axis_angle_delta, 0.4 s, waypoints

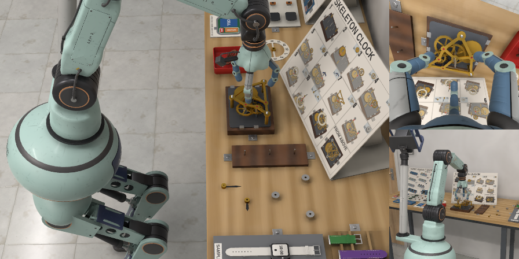R 438 -7 108, 1 0 -100, 30 96 0, 84, tips 0 -50 146, 43 25 147, -44 25 147. Base. Camera 302 -1231 1315, -2 66 -75, 100 -2 -4

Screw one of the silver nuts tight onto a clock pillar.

position: 2.5 -7.5 2.3; rotation: 0.02 0.02 -1.00 20.2; gripper: 4.6; thumb: 0.0 2.0 0.0; index: -1.7 -1.0 0.0; middle: 1.8 -1.0 0.0
base: 0.0 0.0 0.0
